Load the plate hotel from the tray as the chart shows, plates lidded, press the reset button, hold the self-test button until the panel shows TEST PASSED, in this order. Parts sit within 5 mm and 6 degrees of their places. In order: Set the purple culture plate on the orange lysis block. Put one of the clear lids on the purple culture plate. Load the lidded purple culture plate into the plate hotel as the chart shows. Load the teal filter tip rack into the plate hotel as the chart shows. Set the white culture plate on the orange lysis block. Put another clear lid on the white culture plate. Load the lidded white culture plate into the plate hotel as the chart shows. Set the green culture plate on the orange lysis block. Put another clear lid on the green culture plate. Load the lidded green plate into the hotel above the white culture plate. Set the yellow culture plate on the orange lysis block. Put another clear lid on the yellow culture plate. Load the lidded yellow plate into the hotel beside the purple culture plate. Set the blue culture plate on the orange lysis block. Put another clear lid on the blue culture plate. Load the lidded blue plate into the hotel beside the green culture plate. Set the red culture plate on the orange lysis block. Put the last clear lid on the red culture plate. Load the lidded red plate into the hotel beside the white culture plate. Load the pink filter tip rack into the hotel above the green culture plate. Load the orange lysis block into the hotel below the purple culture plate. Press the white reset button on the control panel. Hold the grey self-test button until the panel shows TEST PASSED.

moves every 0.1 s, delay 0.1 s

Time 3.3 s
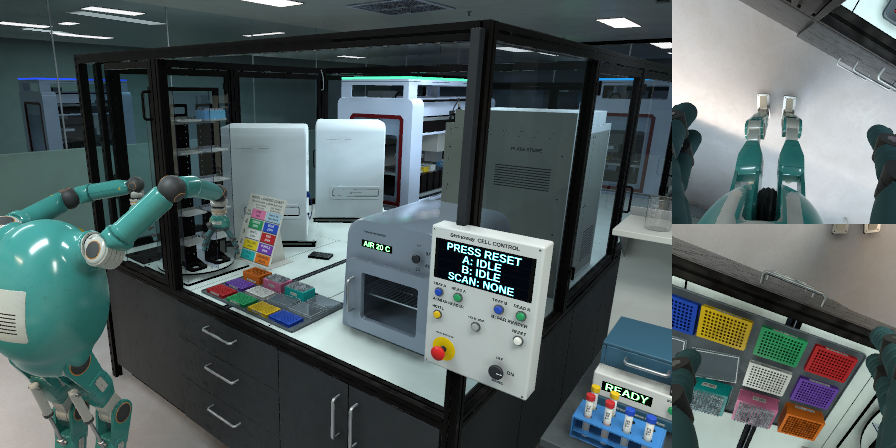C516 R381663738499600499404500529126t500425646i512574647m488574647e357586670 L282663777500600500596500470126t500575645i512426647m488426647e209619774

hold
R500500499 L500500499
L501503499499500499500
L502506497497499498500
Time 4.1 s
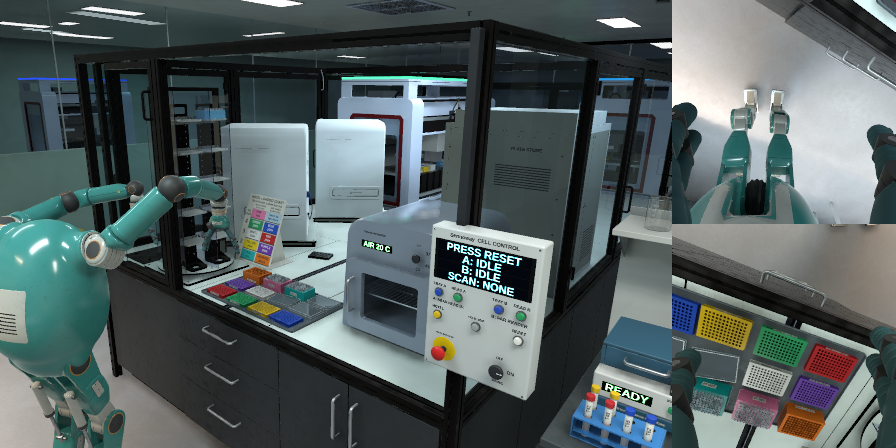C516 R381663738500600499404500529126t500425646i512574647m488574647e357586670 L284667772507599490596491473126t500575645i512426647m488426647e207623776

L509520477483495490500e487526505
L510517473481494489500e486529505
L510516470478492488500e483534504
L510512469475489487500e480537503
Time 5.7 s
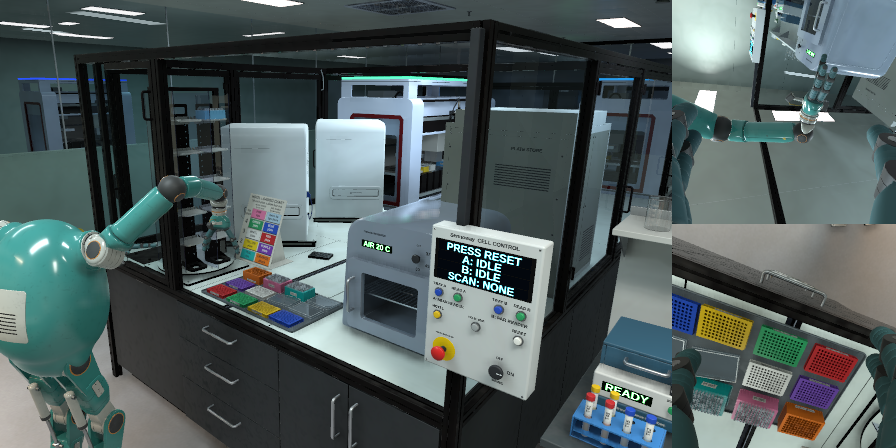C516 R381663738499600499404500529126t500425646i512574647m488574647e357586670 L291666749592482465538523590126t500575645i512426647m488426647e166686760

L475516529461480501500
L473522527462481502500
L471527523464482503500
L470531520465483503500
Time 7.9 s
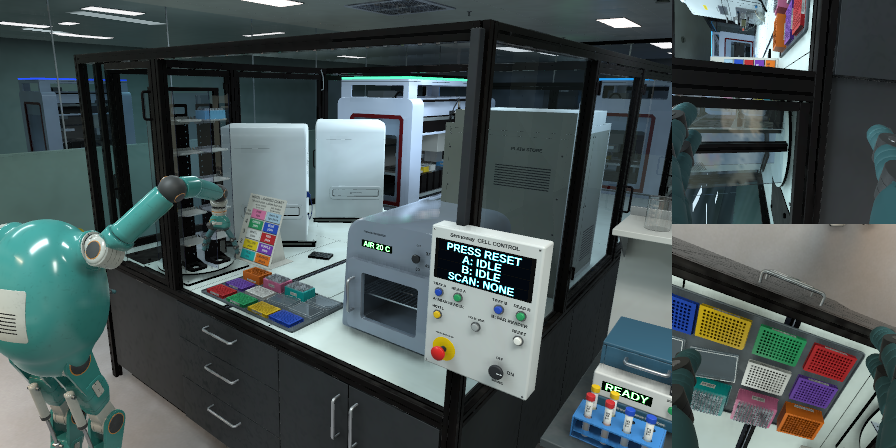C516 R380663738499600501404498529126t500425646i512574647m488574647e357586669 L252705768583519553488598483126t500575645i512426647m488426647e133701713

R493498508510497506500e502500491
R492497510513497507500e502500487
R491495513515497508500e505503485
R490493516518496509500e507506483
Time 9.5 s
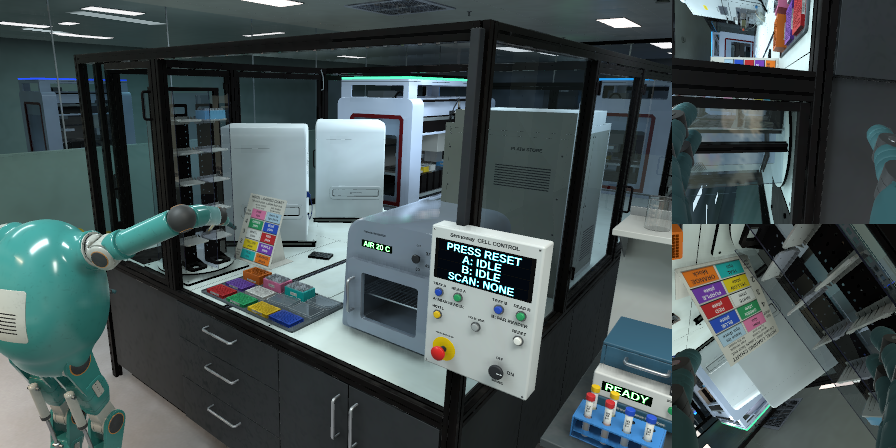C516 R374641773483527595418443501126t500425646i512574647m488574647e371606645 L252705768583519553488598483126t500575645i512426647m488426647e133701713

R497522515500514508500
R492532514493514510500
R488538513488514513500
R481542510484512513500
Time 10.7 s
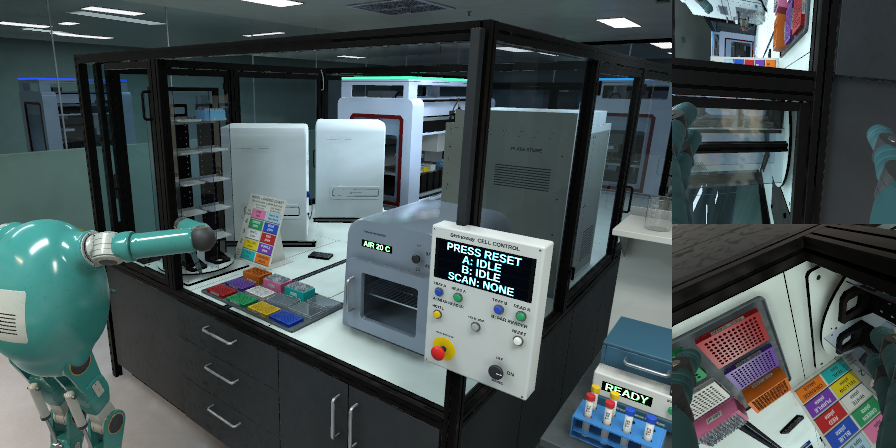C516 R337688770494584554443453568126t500425646i512574647m488574647e380632673 L252705768583519553488598483126t500575645i512426647m488426647e133701713

R467515468478490497500e495501526
R473510469480490496500e494499524
R478507470482490496500e494499521
R482504472484490495500e494498519
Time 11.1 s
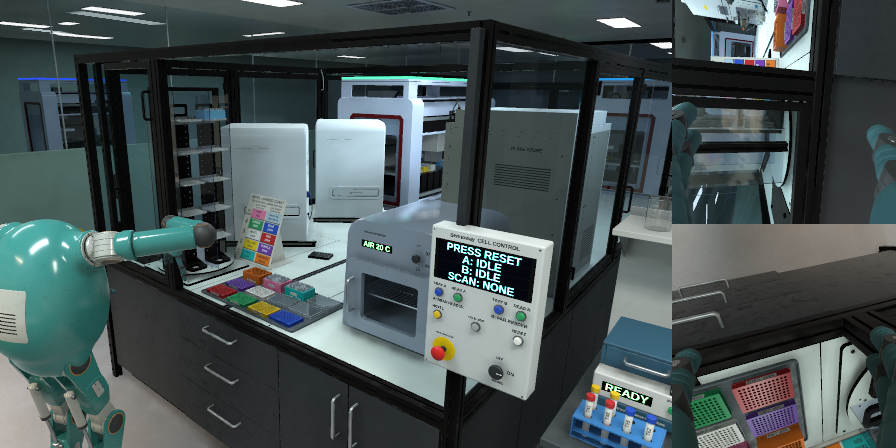C516 R322695753494598520429482568126t500425646i512574647m488574647e377632687 L252705768583519553488598483126t500575645i512426647m488426647e133701713

R487502477487492495500e495498516
R491500481489493496500e496498513
R494500485491495497500
R496499490494496498500
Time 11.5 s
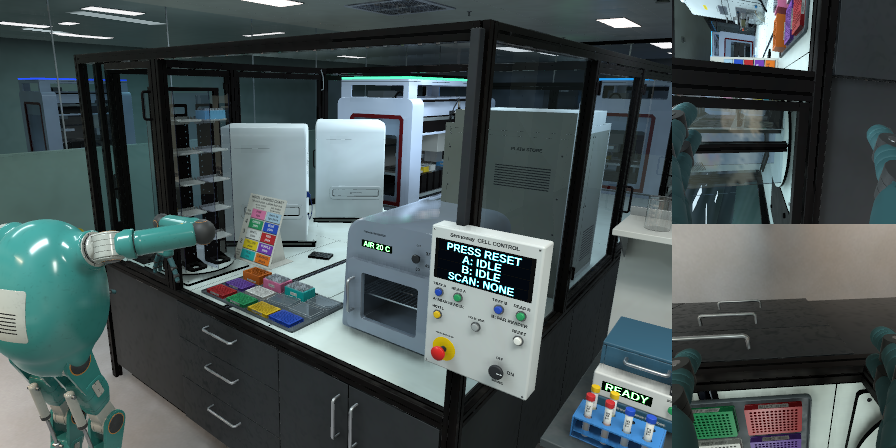C516 R318695744499600504422496562126t500425646i512574647m488574647e375631692 L252705768583519553488598483126t500575645i512426647m488426647e133701713

R498499495
hold
hold
hold
R500500500 B501499500
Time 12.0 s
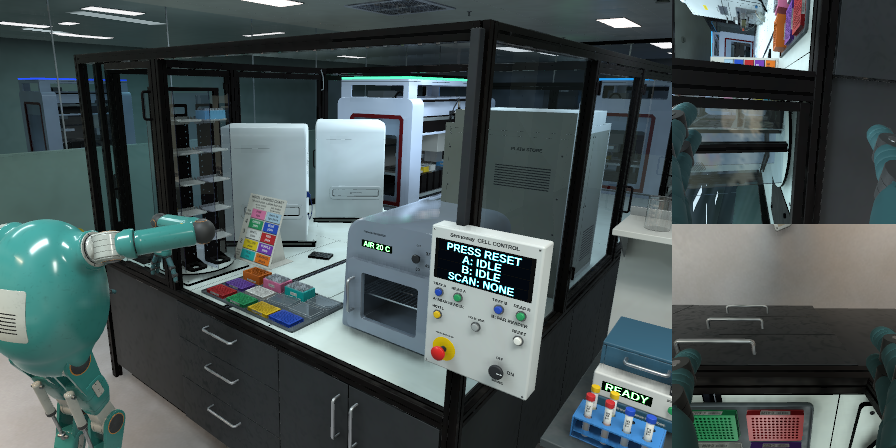C516 R317695742500600500420500560126t500425646i512574647m488574647e375631694 L252705768583519553488598483126t500575645i512426647m488426647e133701713

B502497500
B503494499
B505490499
B507487499
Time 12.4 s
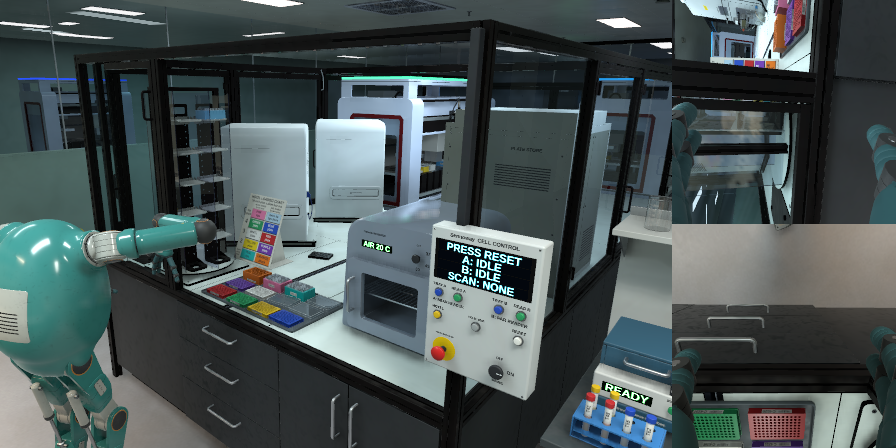C516 R319695743500600500420500560126t500425646i512574647m488574647e376631694 L254705768583519553488598483126t500575645i512426647m488426647e134701713

B509484498
B511481497
B512478497
B513475498
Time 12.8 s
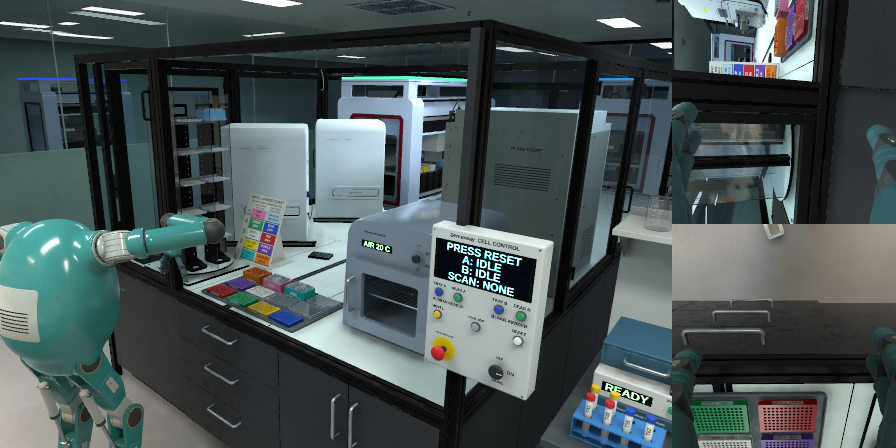C516 R328695744500600500420500561126t500425646i512574647m488574647e384631695 L263705770583519552488598483126t500575645i512426647m488426647e142701716

B514473498
B516471497
B517469496
B518467496
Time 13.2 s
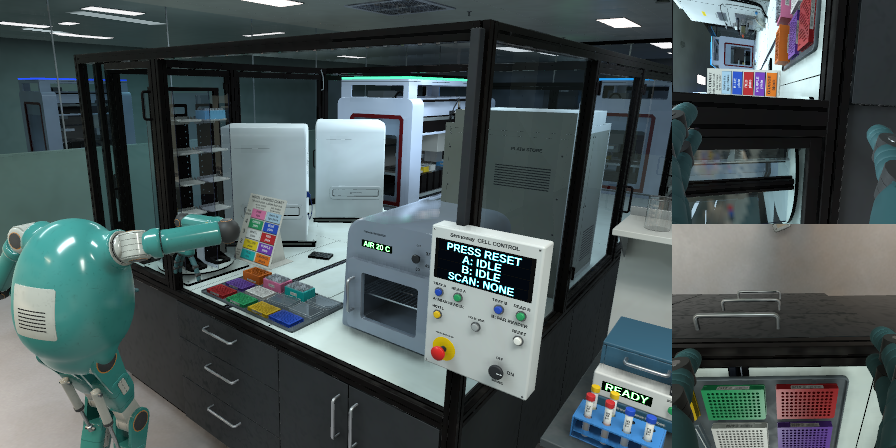C516 R343695746500600500421500561126t500425646i512574647m488574647e397631696 L278705772583519552488598484126t500575645i512426647m488426647e156701719

B518465496
B519463496
B520463496
B521462496
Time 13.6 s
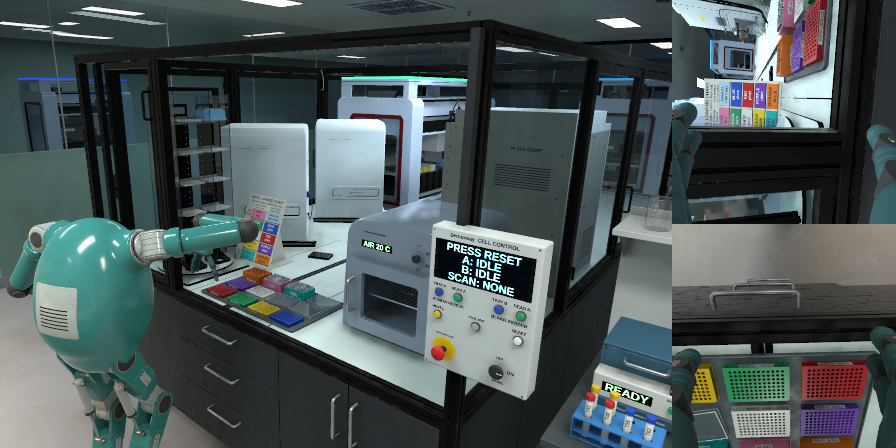C516 R361695748500600500422500562126t500425646i512574647m488574647e415631697 L297705775584519551487598484126t500575645i512426647m488426647e174701723

B521462496
B520462496
B520462496
B520462495
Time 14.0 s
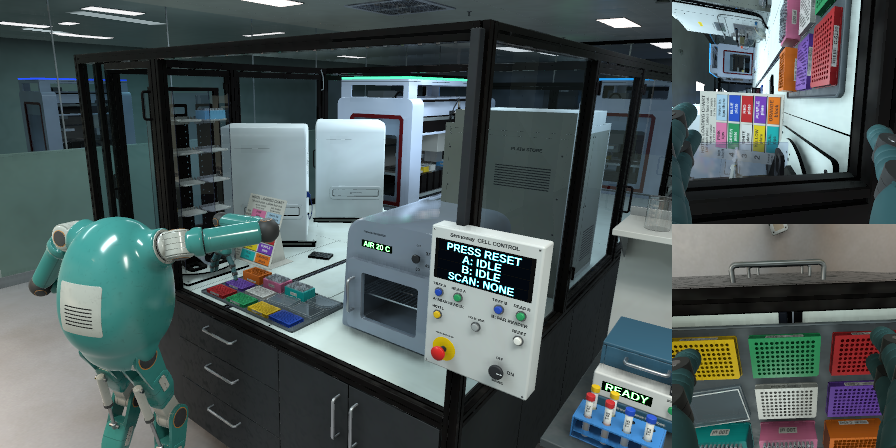C516 R382695750500600500423500563126t500425646i512574647m488574647e434631699 L317705778585519550487598484126t500575645i512426647m488426647e193701728

B520463495
B520464496
B519465497
B518467497
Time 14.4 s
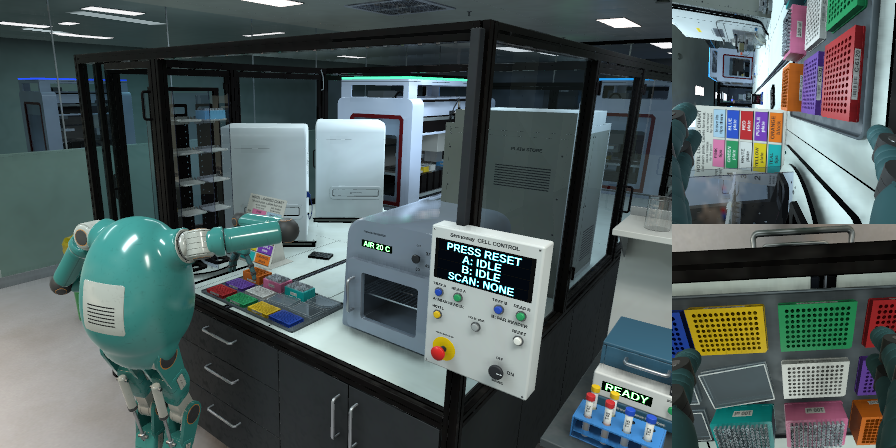C516 R403695752500600500423500564126t500425646i512574647m488574647e457631700 L339705781585519548487598484126t500575645i512426647m488426647e217701733

B516469496
B515471496
B515473497
B513476498
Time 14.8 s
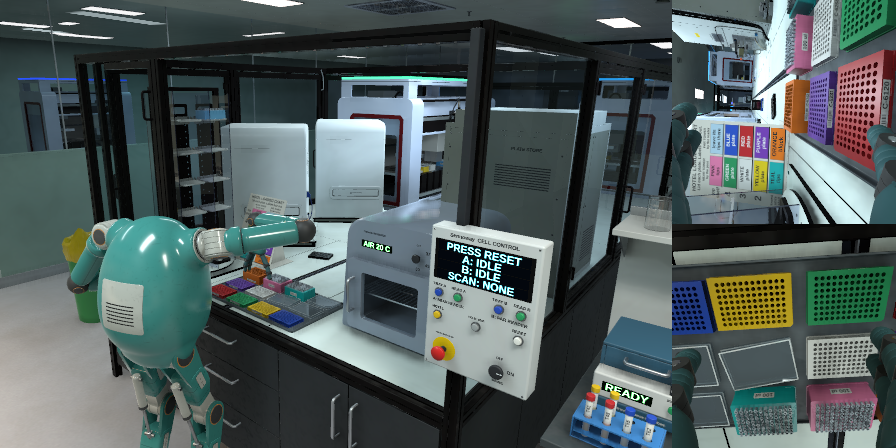C516 R417695753500600500424500565126t500425646i512574647m488574647e469631701 L353705783586519547487598484126t500575645i512426647m488426647e229701736

B512478498
B510481498
B509484498
B507487498
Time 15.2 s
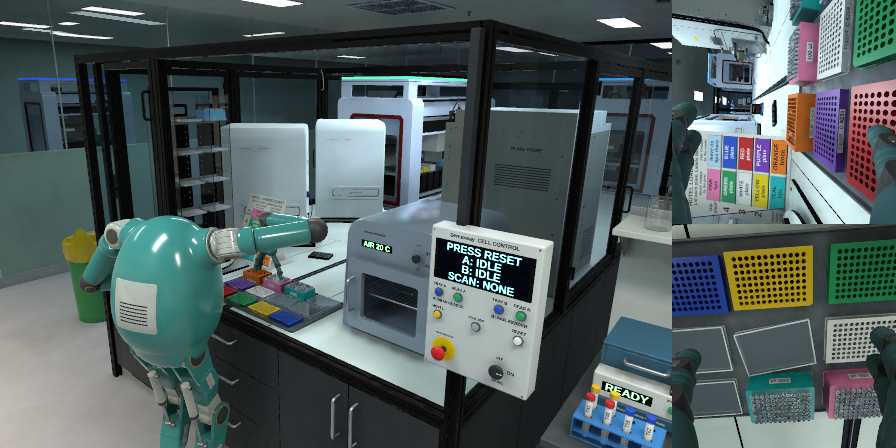C516 R428695754500600500425500566126t500425646i512574647m488574647e480631701 L364705784586519547487598484126t500575645i512426647m488426647e240701738

B505490499
B503494499
hold
hold
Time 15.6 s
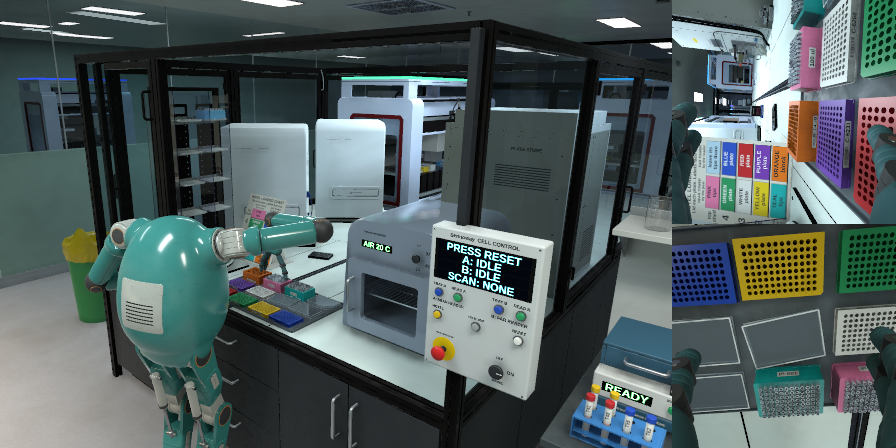C516 R432695754500600500425499566126t500425646i512574647m488574647e485631701 L369705785586519547486598484126t500575645i512426647m488426647e245701739

hold
Rt500497499i500503499m500503499
Rt500489493i500511494m500511494
Rt500480487i500521488m500521488
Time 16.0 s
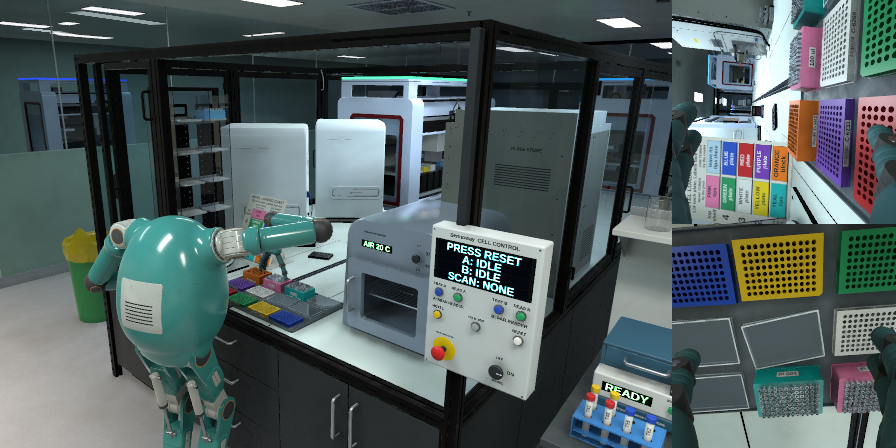C516 R432695754500600500425500566126t500424645i512575646m488575646e485631701 L368705785586519547487598484126t500575645i512426647m488426647e245701739

Rt500476482i500524484m500524484
Rt500482485i500519486m500519486
hold
Ri500505496m500505496
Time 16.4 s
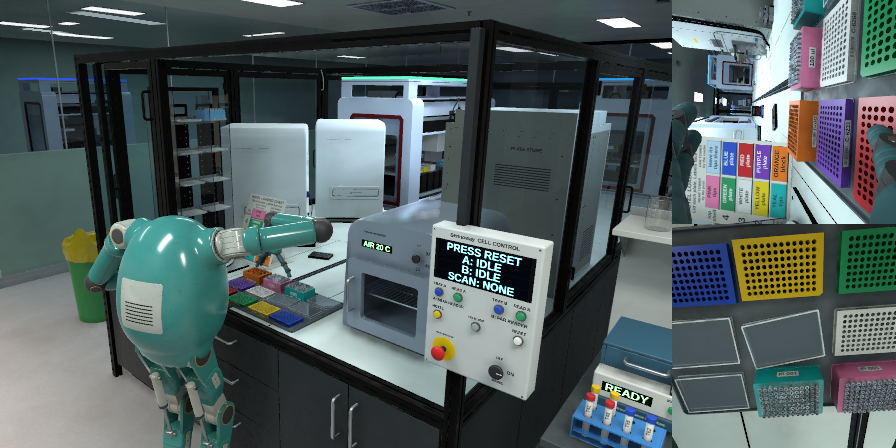C516 R432695754500600500425500566126t500400628i512599631m488599631e485631701 L368705785586519547487598484126t500575645i512426647m488426647e245701739

Rt500499499
Lt500498500i500502500m500502500
Lt500490500i500510500m500510500
Lt500488500i500512500m500512500
Lt500489500i500511500m500511500
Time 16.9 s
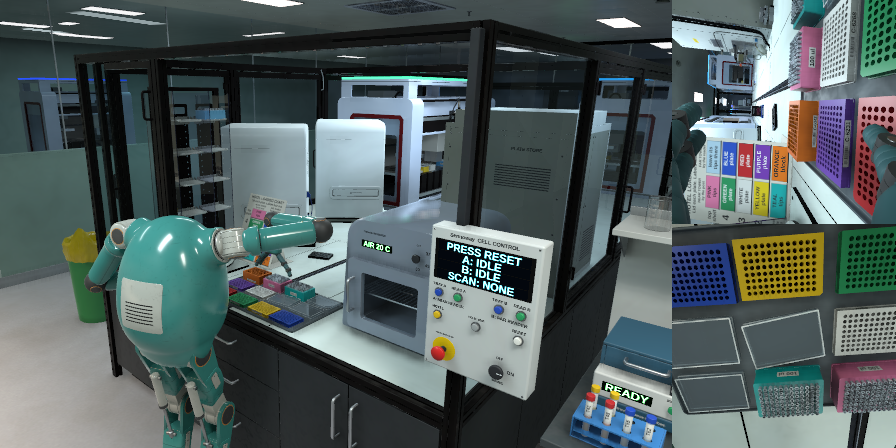C516 R432695754500600500425500566126t500398626i512602629m488602629e485631701 L368705785586519547487598484120t500569646i512432647m488432647e245701739

Lt500492500i500511500m500511500
Lt500494500i500511500m500511500
Lt500495500i500511500m500511500
Lt500494500i500511500m500511500
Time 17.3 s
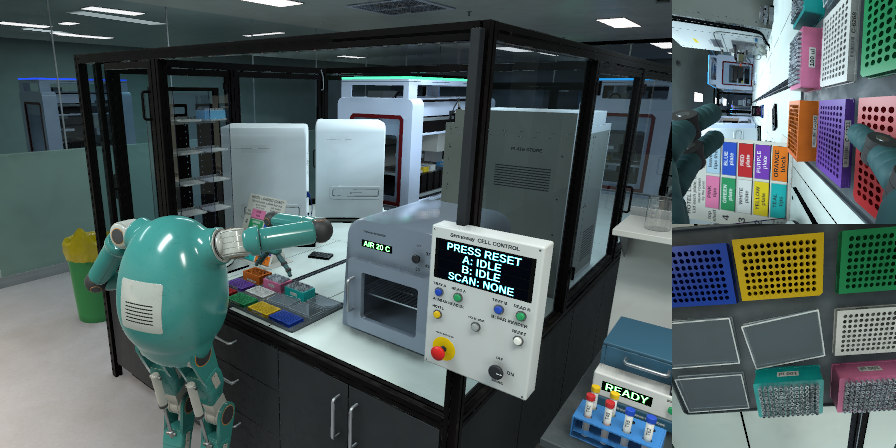C516 R432695754500600500425500566126t500398626i512602629m488602629e485631701 L368705785586519547487598484093t500558646i512448647m488448647e245701739

Lt500493500i500511500m500511500
Lt500492500i500511500m500511500
Lt500492500i500511500m500511500
Lt500491500i500512500m500512500
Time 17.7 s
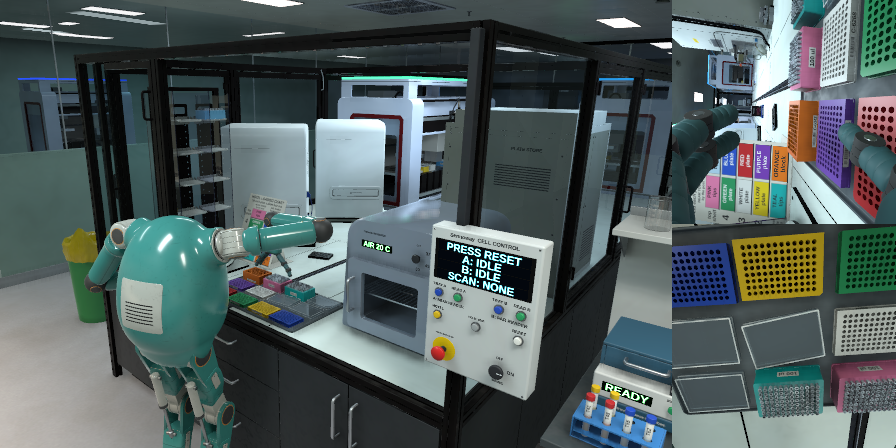C516 R432695754500600500425500566126t500398626i512602629m488602629e485631701 L368705785586519547487598484075t500551646i512458647m488458647e245701739

Lt500491500i500512500m500512500
Lt500491500i500512500m500512500
Lt500491500i500506500m500506500
Lt500489500i500506500m500506500
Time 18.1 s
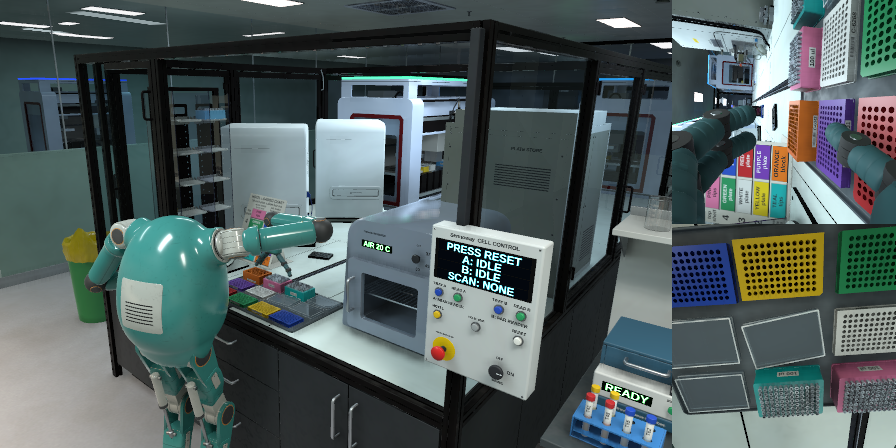C516 R432695754500600500425500566126t500398626i512602629m488602629e485631701 L368705785586519547487598484051t500540646i512472647m488472647e245701739

Lt500488500
Lt500494499i500502499m500502499
Lt500492498i500508498m500508498
Lt500495500i500501500m500501500
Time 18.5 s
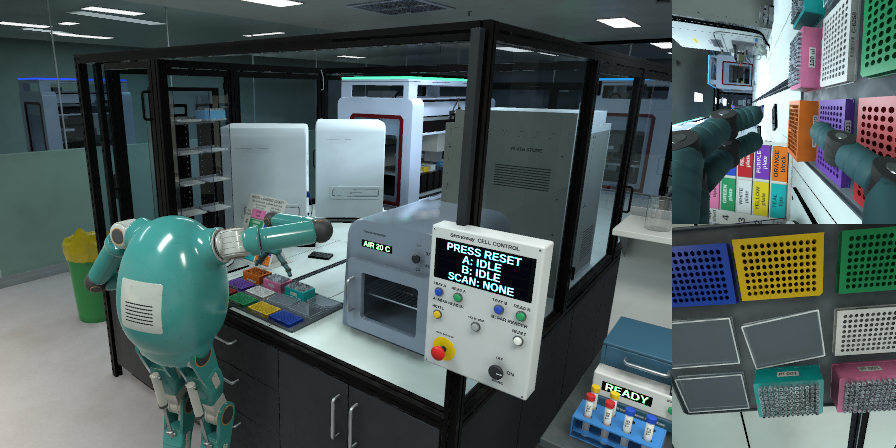C516 R432695754500600500425500566126t500398626i512602629m488602629e485631701 L368705785586519547487598484036t500529646i512476647m488476647e245701739

Lt500493498i500505499m500505499
Lt500500501i500498501m500498501
Lt500500501
Lt500501501
Li500498500m500498500
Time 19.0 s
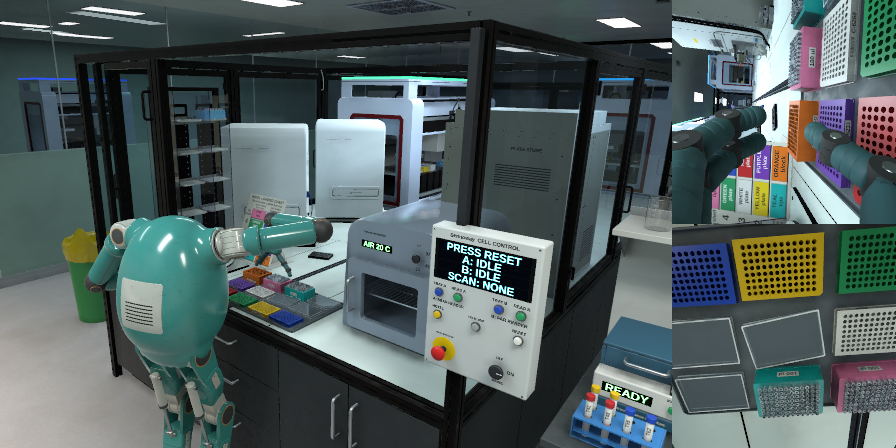C516 R432695754500600500425500566126t500398626i512602629m488602629e485631701 L368705785586519547487598484030t500525646i512478647m488478647e245701739

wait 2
R495502506t500502501i500498501m500498501
R488504514t500510509i500489507m500489507
R479508524501500499500t500512510i500487508m500487508
R473510533t500512510i500487508m500487508
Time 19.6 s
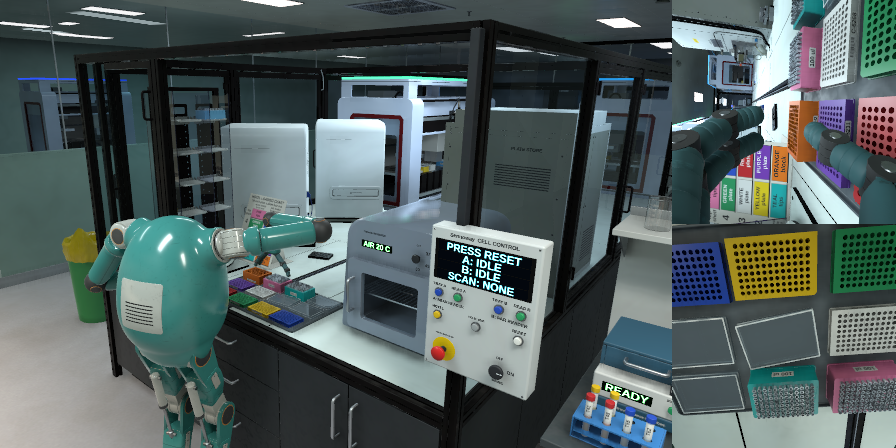C516 R429696757500600500425500566126t500400627i512599631m488599631e484633705 L368705784586519547487598484031t500524646i512477646m488477646e245701739

R469511538t500512509i500489507m500489507
R466512540501500499500t500511508i500489507m500489507
R465513540502499499500t500504502i500496502m500496502
R466512540t500502501i500499501m500499501
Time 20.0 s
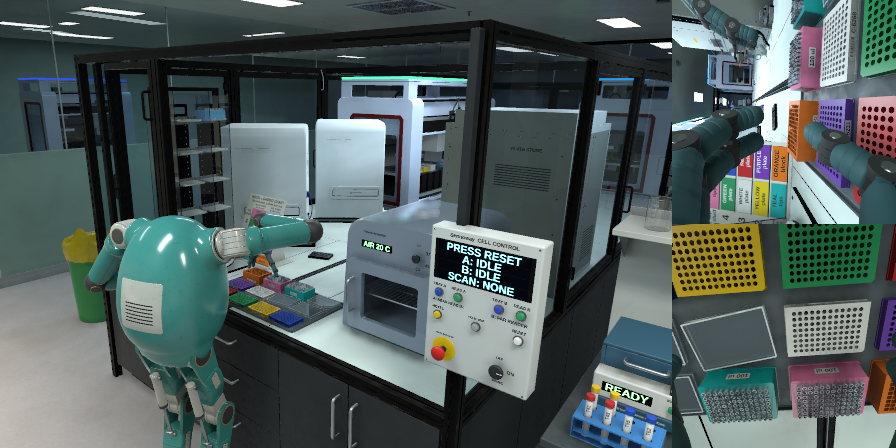C516 R416701773501600501425500566126t500415640i512584640m488584640e473639725 L368705785586519547487598484031t500524646i512477646m488477646e245701739

R466513540502500499500t500502501i500501500m500501500
R466512540t500512506i500492504m500492504e461506534
R466512540502500499500t500501501i500498502m500498502e460504530
R466512540t500503502i500496502m500496502
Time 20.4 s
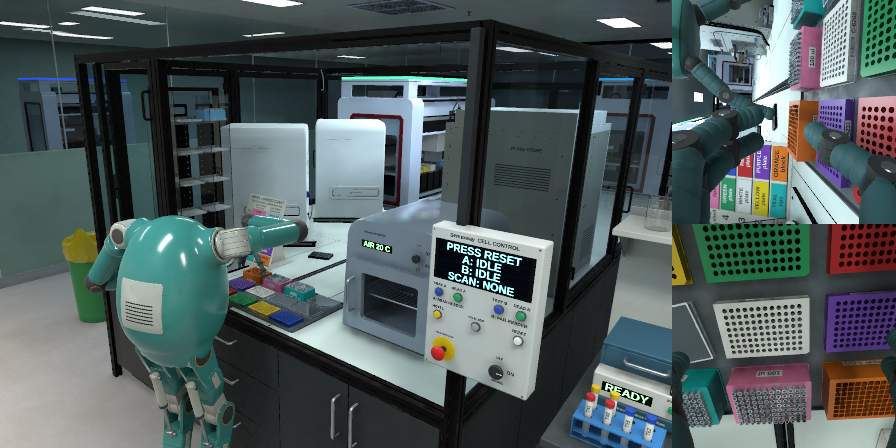C516 R401706791503600503425500566126t500420642i512582642m488582642e457643742 L368705785586519547487598484031t500524646i512477646m488477646e245701739

R468512538502499500500t500511504i500491504m500491504
R471510535t500502501i500497501m500497501
R478508527502500499500t500496498i500502499m500502499
R486505517i500505498m500505498
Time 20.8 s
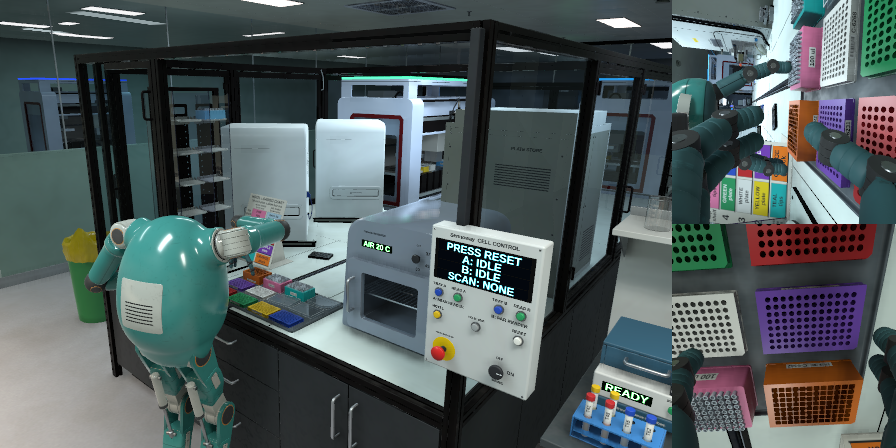C516 R385712809504600504424500565126t500427646i512574645m488574645e434646754 L368705785586519547487598484031t500524646i512477646m488477646e245701739

R493502509
hold
hold
hold
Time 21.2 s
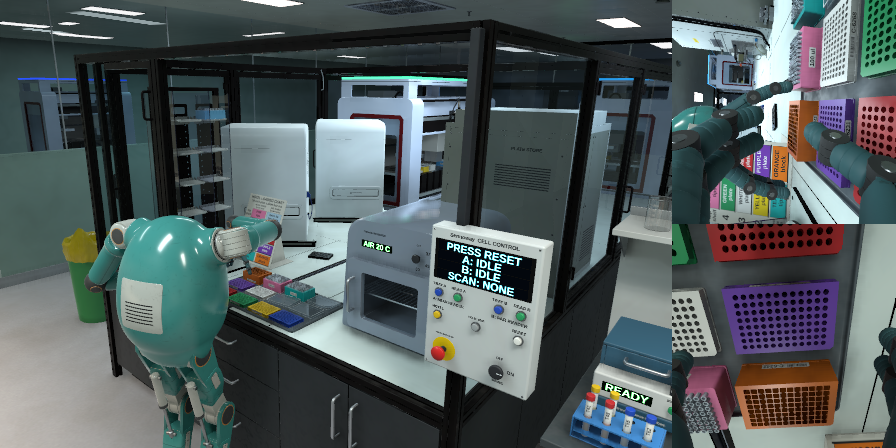C516 R382713812505600505424500565126t500420643i512579644m488579644e430647755 L368705785586519547487598484031t500524646i512477646m488477646e245701739

hold
R500509500500500501500t500506503i500497502m500497502
R501518499499499501500i500496502m500496502
R501527499498499501500i500495503m500495503
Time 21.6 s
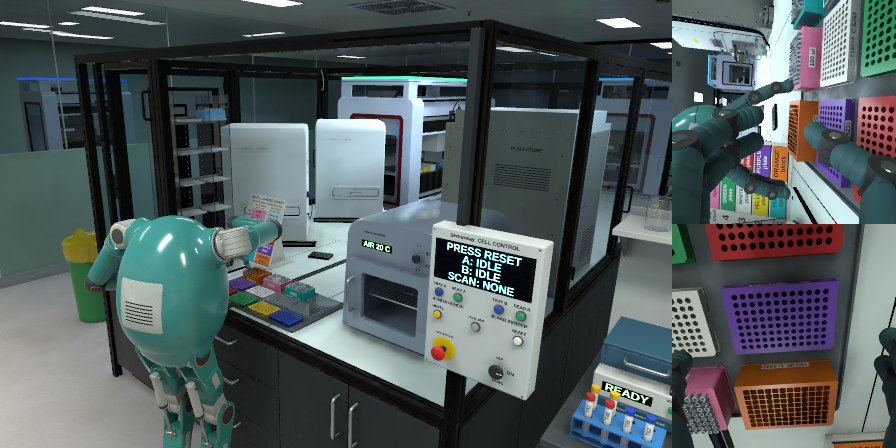C516 R382716812504600505424500565126t500422644i512578644m488578644e431649754 L368705785586519547487598484031t500524646i512477646m488477646e245701739

R501531499498499502500i500498501m500498501
R501528499t500509503i500493502m500493502
R501520500t500499500i500498501m500498501
R500515500t500508503i500491503m500491503
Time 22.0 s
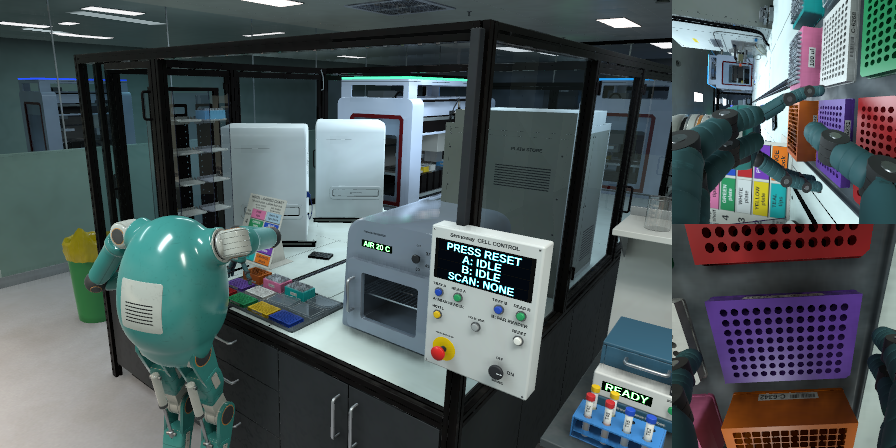C516 R383727812502600503423500564126t500427646i512574646m488574646e429655753 L368705785586519547487598484031t500524646i512477646m488477646e245701739

R500512500t500496499i500502500m500502500
R500507500
Rt500496498
hold
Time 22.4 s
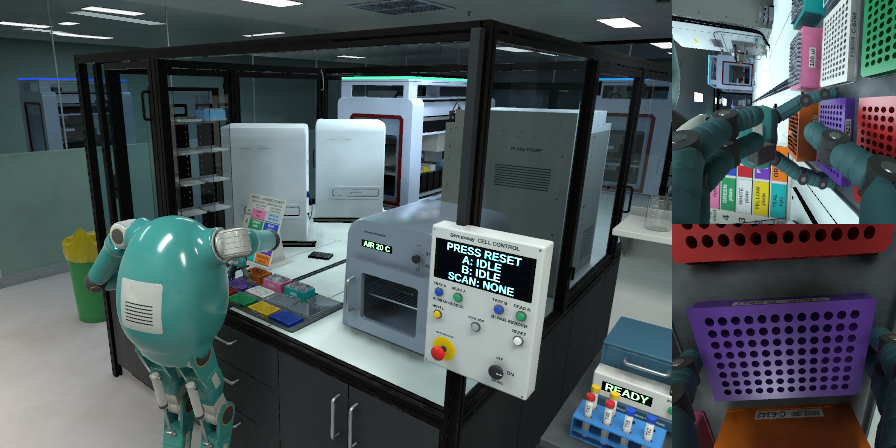C516 R383732812502600503423500564126t500427646i512572647m488572647e428658753 L368705785586519547487598484031t500524646i512477646m488477646e245701739

hold
R500500501t500505500i500496499m500496499
Rt500506500
R501499501
R501499501t500500501
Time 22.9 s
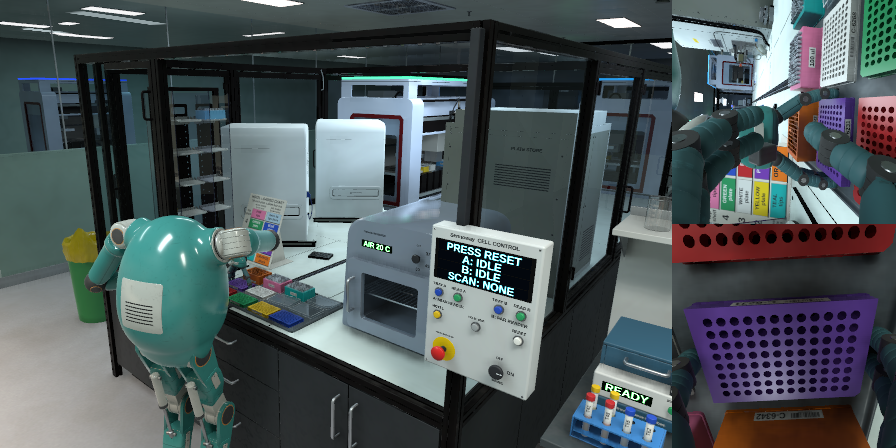C516 R383732812502600503423500564124t500429645i512570647m488570647e428658753 L368705785586519547487598484031t500524646i512477646m488477646e245701739

Rt500508503i500493503m500493503
R500498500t500517504i500487504m500487504e500495501
R500491500t500523504i500483504m500483504
R500481500i500483504m500483504
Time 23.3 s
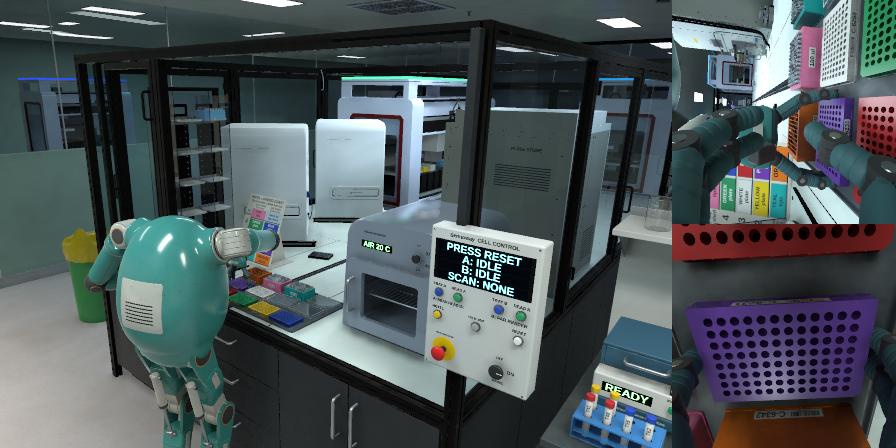C516 R383732812502600503423500564121t500430646i512569647m488569647e428657753 L368705785586519547487598484031t500524646i512477646m488477646e245701739

R499470499i500482504m500482504
R501463500
R506467507t500521503
R512479514499501500500
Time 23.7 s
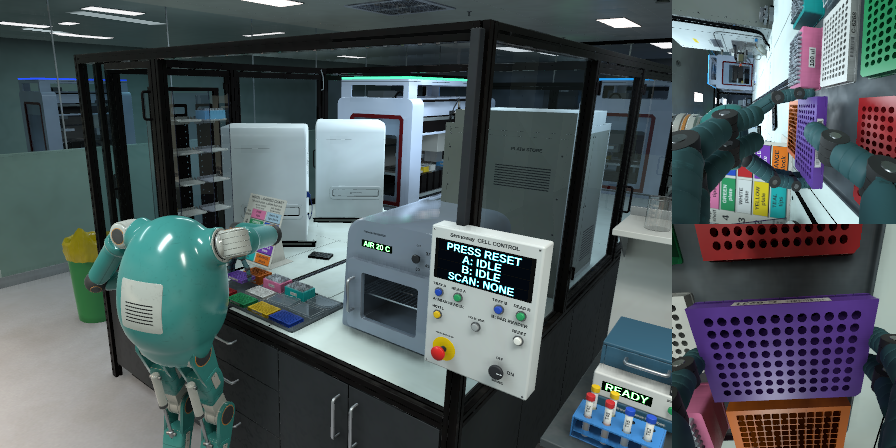C516 R383719812502600504423499564120t500431646i512568647m488568647e431650754 L368705785586519547487598484031t500524646i512477646m488477646e245701739

R514489517
R513497515500501500500
R508500509
hold
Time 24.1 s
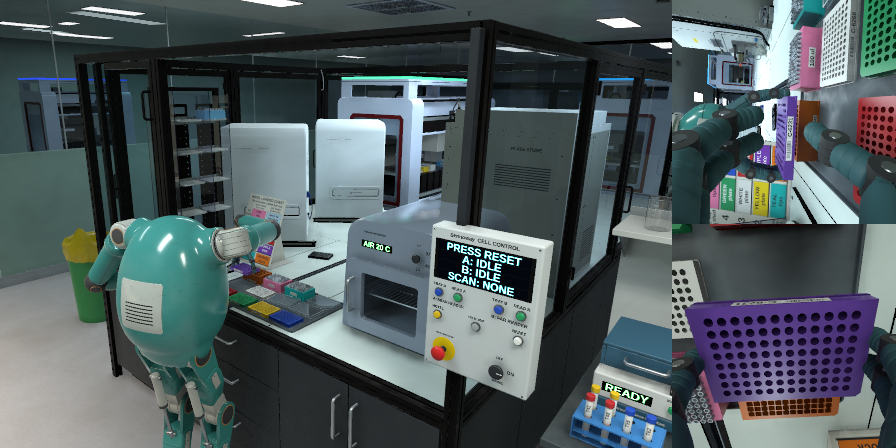C516 R389714819502600502424500565120t500431646i512568647m488568647e429647755 L368705785586519547487598484031t500524646i512477646m488477646e245701739

hold
hold
R505503506
R510507513
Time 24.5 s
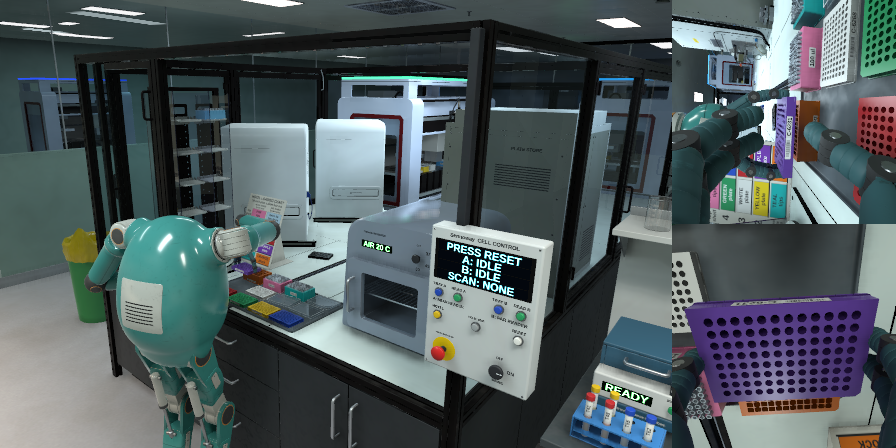C516 R389714819502600503424500565120t500431646i512568647m488568647e429647755 L368705785586519547487598484031t500524646i512477646m488477646e245701739

R513511517
R515513518
R510514512
R504512505
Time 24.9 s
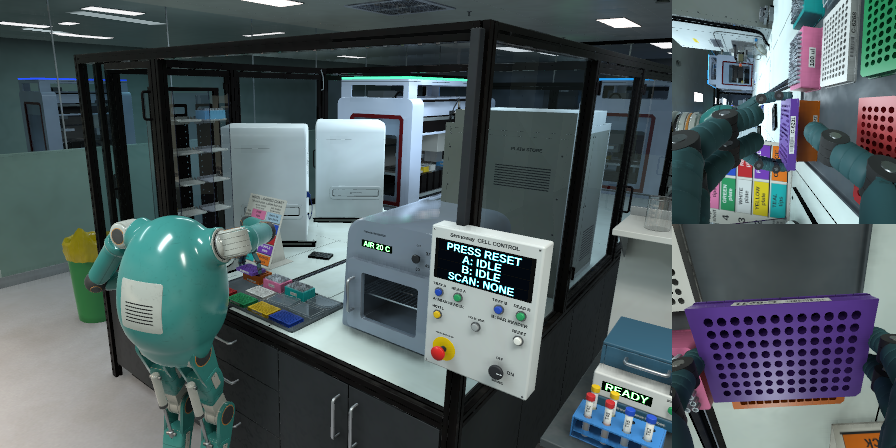C516 R395718826502600503424500565120t500431646i512568647m488568647e422649756 L368705785586519547487598484031t500524646i512477646m488477646e245701739

R501507501
hold
hold
hold
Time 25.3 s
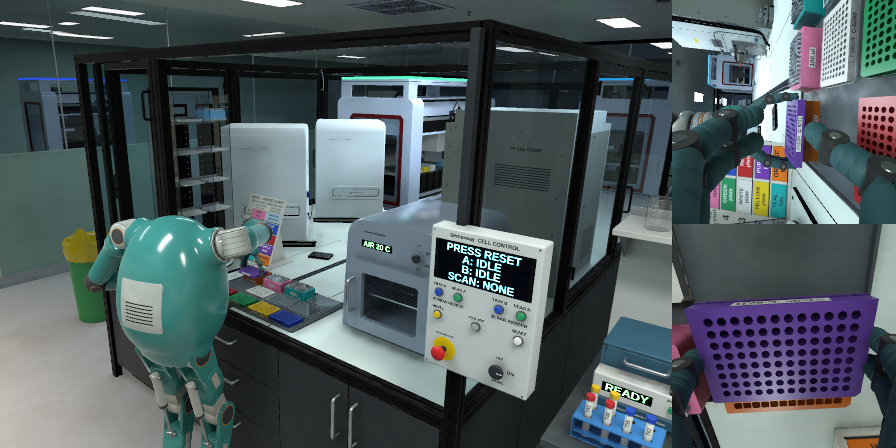C516 R396721827502600503424500565120t500431646i512568647m488568647e420651756 L368705785586519547487598484031t500524646i512477646m488477646e245701739

hold
Rt500511502i500491502m500491502
R500500500t500499500i500500501m500500501
R500499501t500499500i500502500m500502500
R500496501t500498500i500503500m500503500
R499489500t500497501i500503500m500503500
R501482499t500493498i500507497m500507497
R507480494t500492497
